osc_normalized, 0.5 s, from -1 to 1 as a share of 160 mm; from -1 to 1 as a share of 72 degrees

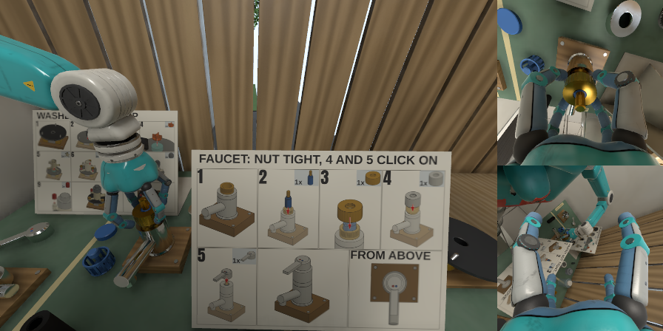R 322 -104 559, -23 87 -43, 93 33 18, 126, tips 0 -73 123, 72 0 123, 0 72 123, -72 0 123. L 332 302 135, 0 0 -100, 98 -22 0, 53, tips 0 33 123, 33 0 123, 0 -33 123, -33 0 123. Base. Camera 161 29 395, 80 28 -52, 33 -94 0

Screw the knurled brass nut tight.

[0.000, 0.000, 0.000, 0.000, 0.000, 0.000, -1.00, 0.000, 0.000, 0.000, 0.000, 0.000, 0.000, 0.000, 0.000, 0.000, 0.000, 0.000, 0.000, 0.000, 0.004, -0.001, 0.003, -0.005, 0.833, 0.16, 0.000, 0.000, 0.000, 0.000, 0.000, 0.000, 0.000, 0.000, 0.000, 0.000, 0.000, 0.000, 0.000, 0.000, 0.000]
